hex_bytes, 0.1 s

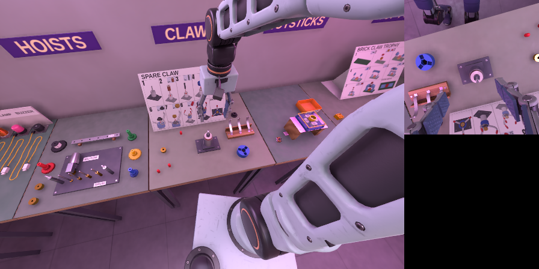R 44 409 369, -1 100 1, -98 0 -21, 81. Camera 1520, 0 83 56, 100 0 0

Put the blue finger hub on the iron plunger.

8AD7AA8428008008006AA
